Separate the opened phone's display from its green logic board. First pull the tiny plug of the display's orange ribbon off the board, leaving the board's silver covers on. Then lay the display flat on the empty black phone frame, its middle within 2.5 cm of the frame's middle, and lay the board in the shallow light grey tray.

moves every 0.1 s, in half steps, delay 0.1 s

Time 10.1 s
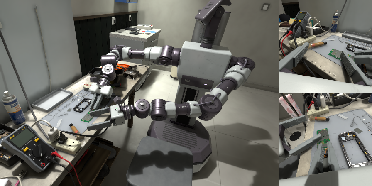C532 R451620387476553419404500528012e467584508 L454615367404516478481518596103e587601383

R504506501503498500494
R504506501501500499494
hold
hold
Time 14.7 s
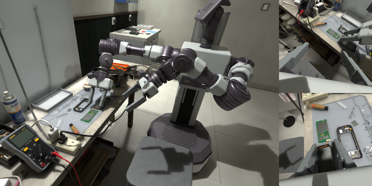C532 R454618395484579441403500526052e463568496 L494598380427566483480504598104e596570369

R527496530532496492507 L538492521509496481500e495448512
R522496523525496493500 L519498512e495472509
R516496515518498495500
R507496510510500498500 L502500504501500499500
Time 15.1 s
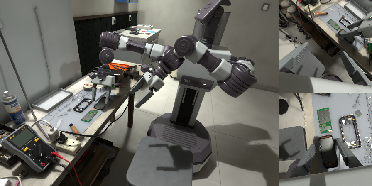C532 R459617400490590459403500523064e463557488 L502596385437576485478501597104e596558370

hold
R503498503
hold
hold
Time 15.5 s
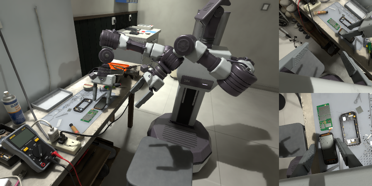C532 R460616402491592463403500523064e463554487 L501596385438577485478500597104e596557371

L503498500
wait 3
R500506503
R499514504500502500500
R497524503500504500500
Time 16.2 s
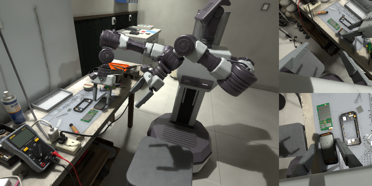C532 R460617402491592462403500523064e463555487 L502596385437577485478500597104e596557370

R497526503499504501500
R500520503e500504503
R501510501
hold
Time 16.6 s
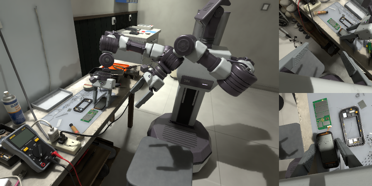C532 R459622402490592462403500525063e463557488 L502596385438577485478500597104e596557370

hold
hold
R501504501500500500490
R501504501500500500490
R501504501500500500483
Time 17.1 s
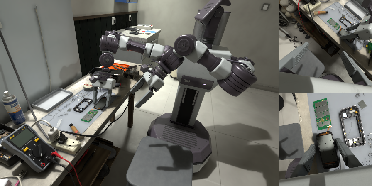C532 R459622402490592462403500525062e463556488 L502596385437577485478500597104e596557370

hold
hold
hold
hold
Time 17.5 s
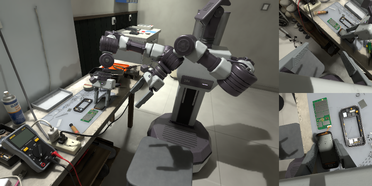C532 R459622402490592462403500525050e463557488 L502596385437577485478500597104e596557370

hold
R500490500
R499478499
R490460493e507464490
R480450490e511446488
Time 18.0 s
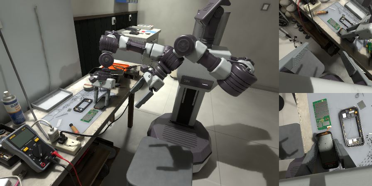C532 R459622402490592462403500525050e463556488 L502596385438577485478500597104e596557370

R474454487e511450485
R475468488e509462487
R484482494
hold
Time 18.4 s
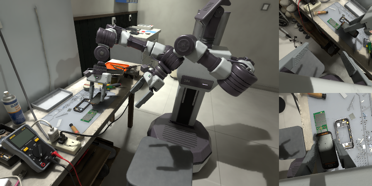C532 R454613399490592462403500525050e465547486 L502596385437577485478500597104e596557370

hold
hold
hold
hold
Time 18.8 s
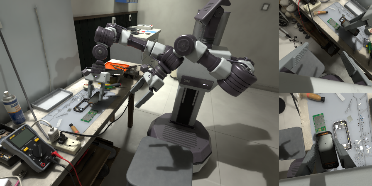C532 R453612399490592462403500525050e465546486 L502596385438577485478500597104e596557370

hold
R486500492
R465500484500502500500
R441502473
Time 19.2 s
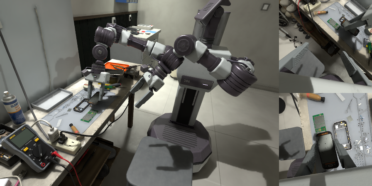C532 R452612399490592462403500525050e465546485 L502596385437577485478500597104e596557370

R429504465
R431512466
R447518475500502503500
R471524493
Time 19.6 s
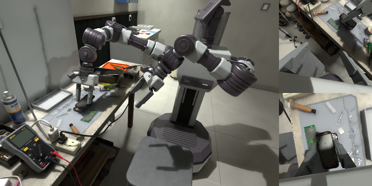C532 R439614392491592462403501526050e466542477 L502596385438577485478500597104e596557370

R495524509
R506520520
R508512524
R506506517
